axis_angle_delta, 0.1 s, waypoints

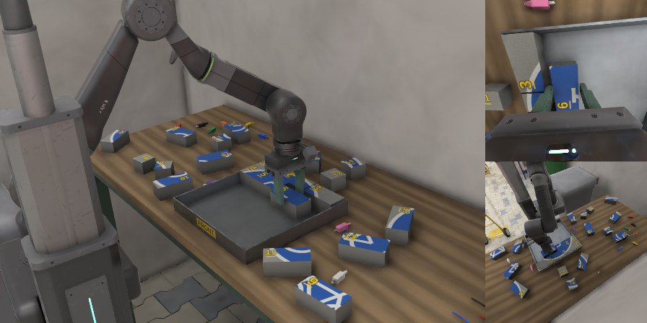R -139 -532 897, 0 0 -100, -9 100 0, 53. Camera -1097 134 1555, 79 -44 -43, -52 -85 -7

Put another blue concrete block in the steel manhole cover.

position: 0.0 0.0 0.8; rotation: -1.00 -0.09 0.00 10.9
